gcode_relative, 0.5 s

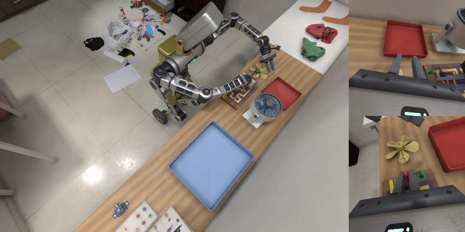R 451 314 62, 8 79 -61, 100 -9 0, 12. L 516 432 118, 79 -21 -57, -26 -96 0, 28. Base. Camera 567 -647 1090, -28 30 -91, 72 69 1

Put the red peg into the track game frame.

T1 G91 G1 X0.0 Y0.2 Z-9.5 A0.0 B0.0 C0.0 S0.0
